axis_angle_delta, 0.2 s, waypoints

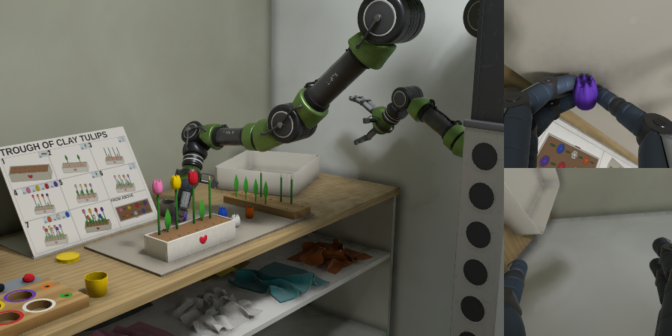R 572 -254 242, 99 -7 -12, 12 0 99, 126, tips 0 -75 146, 12 74 147, -12 74 147. L 650 422 28, 15 20 -97, -81 59 0, 18, tips 0 16 144, 12 -20 146, -12 -18 147. Base. Camera -872 1472 611, 73 -64 -23, -66 -75 0

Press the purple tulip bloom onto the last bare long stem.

right position: 0.0 0.0 0.0; thumb: 0.0 0.0 0.0; index: 0.0 0.0 0.0; middle: 0.0 0.0 0.0
left position: -0.2 0.0 0.3; rotation: 0.25 0.97 0.06 0.2; gripper: 0.3; thumb: 0.0 -2.9 -1.6; index: 0.0 2.5 -1.1; middle: 0.0 2.9 -1.3
base: 0.0 0.0 0.0
